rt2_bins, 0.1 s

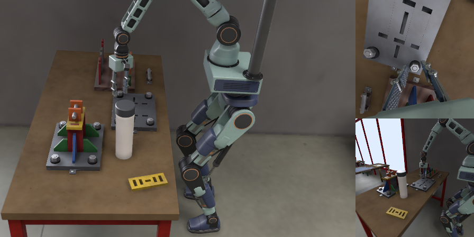R 497 -2 801, 1 0 -100, 82 57 0, 44. Base. Camera 456 1716 1839, -12 -82 -56, -99 8 10

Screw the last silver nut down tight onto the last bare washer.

0 128 128 128 128 128 128 174 128 128 128
